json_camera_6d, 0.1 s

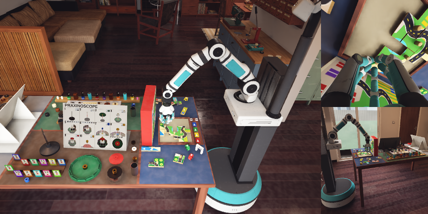R 43 102 1581, -1 80 60, -35 56 -76, 16, tips 0 -16 146, 16 -5 147, 10 13 147, -10 13 146, -15 -5 147. Base. Camera 1880, 2 -80 -60
{"arm": {"position": [0.043, 0.102, 1.581], "rotation": [0.939, 0.214, -0.271, -0.345, 0.557, -0.756], "gripper": 0.016, "thumb": [0.000, -0.016, 0.146], "index": [0.016, -0.005, 0.147], "middle": [0.010, 0.013, 0.147], "ring": [-0.010, 0.013, 0.146], "little": [-0.015, -0.005, 0.147]}, "base": [0.000, 0.000, 0.000]}

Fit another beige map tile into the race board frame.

{"arm": {"position": [0.061, 0.063, 1.613], "rotation": [0.987, 0.102, -0.123, -0.160, 0.590, -0.791], "gripper": 0.023, "thumb": [0.000, -0.020, 0.146], "index": [0.019, -0.006, 0.146], "middle": [0.012, 0.016, 0.147], "ring": [-0.012, 0.016, 0.146], "little": [-0.018, -0.006, 0.147]}, "base": [0.000, 0.000, 0.000]}
